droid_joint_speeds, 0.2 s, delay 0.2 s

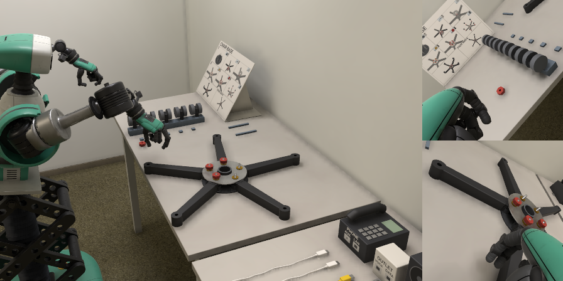R joints 127 18 -116 107 74 -84 122, 518 -36 88, 0 1 -100, 83 -55 0, 45, tips 15 17 124, 23 77 125, 7 77 125, -10 40 66, -21 39 59. L joints 111 123 -80 124 104 -69 -14, 356 462 182, 1 1 -100, -97 26 -1, 21, tips 17 -22 107, 17 -72 108, 7 -44 75, -9 -40 66, -22 -39 60. Torso joints 167. Base. Camera 137 -1650 954, 31 83 -46, 93 -37 -3

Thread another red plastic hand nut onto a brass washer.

[-0.14, -0.09, 0.10, -0.06, -0.26, 0.69, -0.96, 0.53, 0.000, 0.000, 0.000, 0.000, 0.000, 0.000, 0.000, 0.000, 0.000, 0.000, 0.000, 0.000, 0.000, 0.000, 0.000, 0.00, 0.00, -0.01, 0.00, 0.00, 0.01, 0.00, 0.78, 0.000, 0.000, 0.000, 0.000, 0.000, 0.000, 0.000, 0.000, 0.000, 0.000, 0.000, 0.000, 0.000, 0.000, 0.000, 0.003, 0.000, 0.000, 0.00]
